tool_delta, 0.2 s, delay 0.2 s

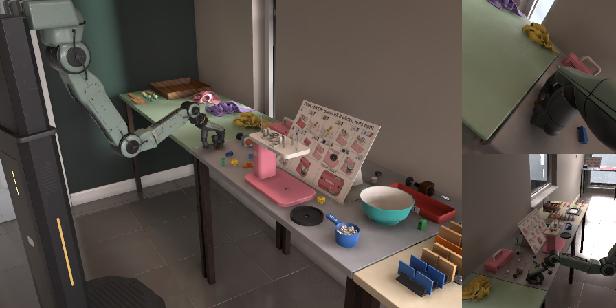R -110 752 1884, 3 100 2, 78 -4 63, 3, tips 23 39 128, 25 70 130, 8 52 82, -13 49 73. Base. Camera 1549, -1 39 92, 100 3 0

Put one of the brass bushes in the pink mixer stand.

R501500494500500500497t501510496i501491496m500500495r500501496
